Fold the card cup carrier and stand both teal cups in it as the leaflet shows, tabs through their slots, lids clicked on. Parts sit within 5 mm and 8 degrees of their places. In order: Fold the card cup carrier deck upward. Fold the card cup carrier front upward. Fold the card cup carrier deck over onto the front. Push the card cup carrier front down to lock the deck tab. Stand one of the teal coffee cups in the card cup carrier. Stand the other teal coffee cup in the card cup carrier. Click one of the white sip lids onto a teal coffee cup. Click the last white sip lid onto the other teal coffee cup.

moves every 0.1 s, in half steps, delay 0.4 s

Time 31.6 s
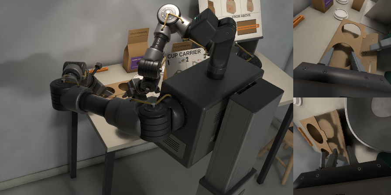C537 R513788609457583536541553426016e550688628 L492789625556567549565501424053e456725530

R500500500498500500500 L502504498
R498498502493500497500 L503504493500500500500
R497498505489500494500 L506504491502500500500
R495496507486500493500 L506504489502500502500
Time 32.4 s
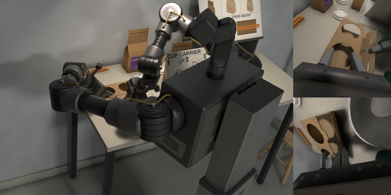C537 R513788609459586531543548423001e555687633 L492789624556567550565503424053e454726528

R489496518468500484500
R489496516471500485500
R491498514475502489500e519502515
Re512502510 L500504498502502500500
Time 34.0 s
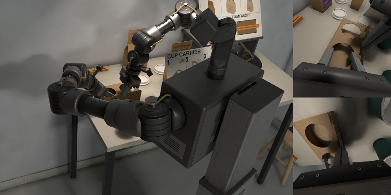C537 R510785615478598498548509413001e569687646 L493789623556567549565502424053e454727527

R494500509482500491500
R495500507487502494500
R497502505494502499521
R497500505
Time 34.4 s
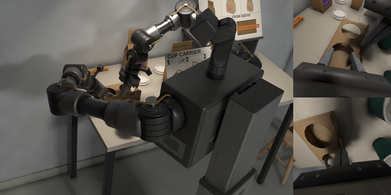C537 R509786616482598491549501413001e570689647 L493789623555567550565504424053e454727526

hold
R498492502500502500500
R500482500500500500500
R500466498
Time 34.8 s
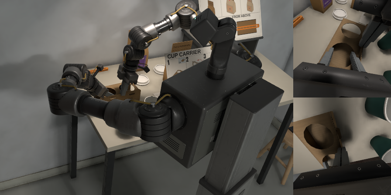C537 R509785617486598484549493413001e571690647 L493789623555567550565504424053e454727527

R500460500e505468497
R500466500
R500482500
R500494500
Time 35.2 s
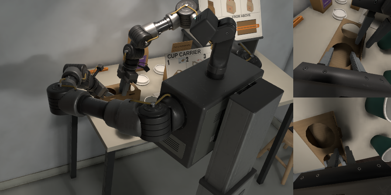C537 R508783617485598484548493413022e571688648 L493789623555567550565504424053e454727526

hold
hold
hold
R504462509504498497540 L500504500500500498490
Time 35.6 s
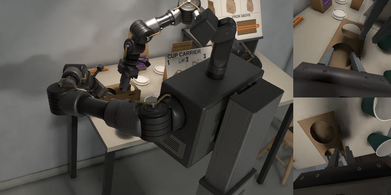C537 R508777617485598484548493413022e572684647 L493789623555567550565504424053e454727526

R509428523507494493540 L500504500500500498490
R521412555512490489540 L500504500500500498490
R536428589515486485540e520430486 L500502500500500498490
R548462617517484482540e518450490 L500500500500500500483
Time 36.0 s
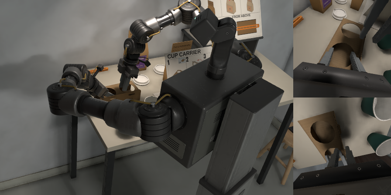C537 R509775618486598485549493413028e572682647 L493789623555566550565504424053e454727526

R552496628517484482536e509476496 L498500500
R550530631519484482500e501510506 L491490496
R547550625519484482500e492538512 L485478489
R545576613521484482500e484562513 L478458480
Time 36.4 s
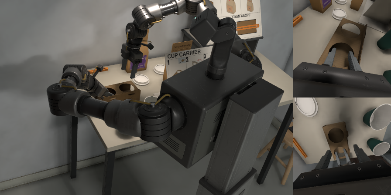C537 R517761637498600495557497418092e576669645 L493790622556566550565503424026e454727526

R540588596519484484500e480572512 L476442474500500500540
R530588569516488487500e477572509 L490430461498500500540
R518574541511492492500e478556502 L514430446496500503540
R507552517507496495500e485538499 L535434422493498504540
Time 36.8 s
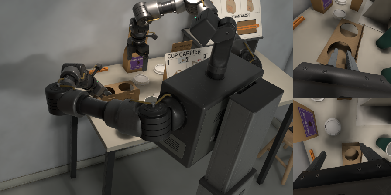C537 R525770659508600505565499424107e576675647 L491786620555566550565504424026e451725523

R503528504e494526501 L549440398491496506540
R500510498e503512504 L556450383491496506530
L561460378491496506500
L565480377491496504500
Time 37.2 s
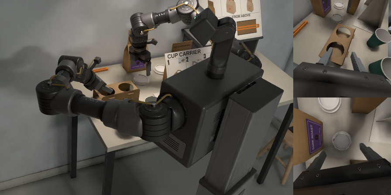C537 R530785669515598514569499428107e572687648 L492772609554569549566503425072e445717513

L565496385491496504500
L557520409493498504500
L544536442495500503500
L527538474
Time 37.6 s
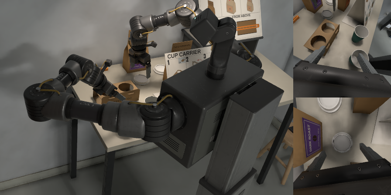C537 R530786669515598514569500428107e572688648 L505763582548574547569502427102e440713499

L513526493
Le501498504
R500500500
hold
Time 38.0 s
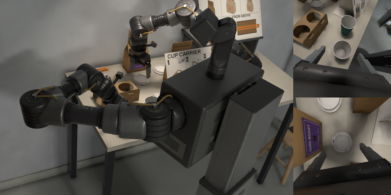C537 R530786669515598514569500428107e572688648 L512769572546576545569501428102e439716495

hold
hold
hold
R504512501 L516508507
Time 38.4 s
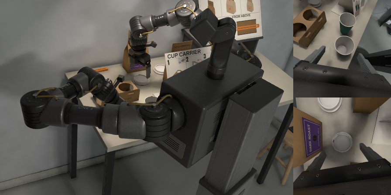C537 R530786669515598514569500428107e572688648 L513770572546576545569501428102e439716495

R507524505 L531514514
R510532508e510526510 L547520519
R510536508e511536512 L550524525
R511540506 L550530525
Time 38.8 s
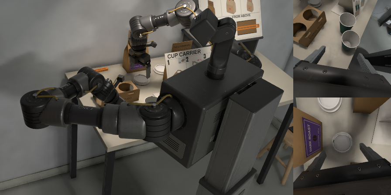C537 R530787669515598514569500428107e572689648 L514771572546576545569501428102e440716496

R507540507 L542534524
R505536505 L528532517
R505530503 L516526511
R502516502 L507516505
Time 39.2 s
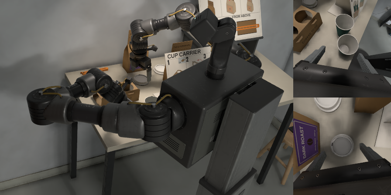C537 R532794671515598514569500428107e573696650 L523775577546577545569500428102e443721507

R502508500 L502508502500498500500
hold
hold
L500500500
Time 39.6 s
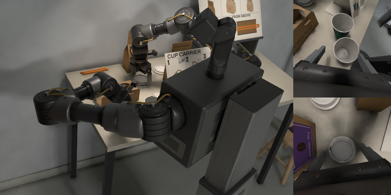C537 R533801671516598514569499428107e573700650 L528781579546577545569500428102e446727511

R500500500500500500466 L500500500500500500474
hold
hold
hold
hold
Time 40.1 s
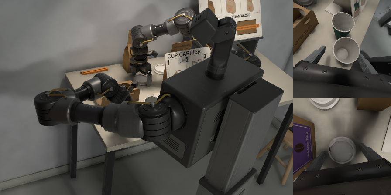C537 R533801671515598514569500428107e573700650 L528781579546577545570500428101e446727511

hold
hold
hold
L500500500500500500519
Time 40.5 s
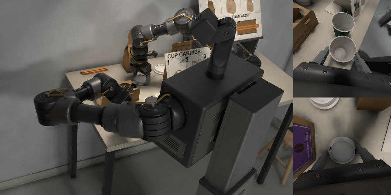C537 R533801671515598514569500428086e573700650 L528781579546577545570500428076e446727511

hold
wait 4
L507500505
L515498513
L520498518
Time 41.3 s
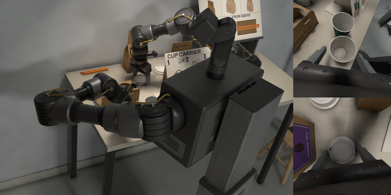C537 R533801671515598514569500428086e573700650 L528781579546577545570500428095e446727511

L518498517
L510500510
L503500504
hold
L500500500500500500480
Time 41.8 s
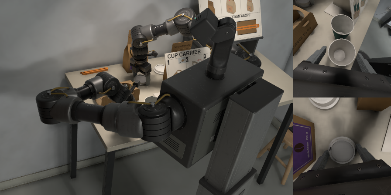C537 R533801671515598514569500428086e573700650 L531781582546577545570500428095e448727516

hold
hold
hold
hold
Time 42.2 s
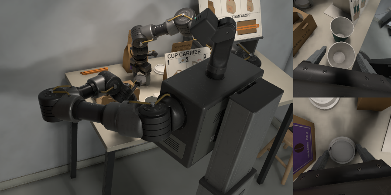C537 R533801671515598514569500428086e573700650 L531781583546577545570500428095e449727517

hold
hold
hold
L498484500500498500500
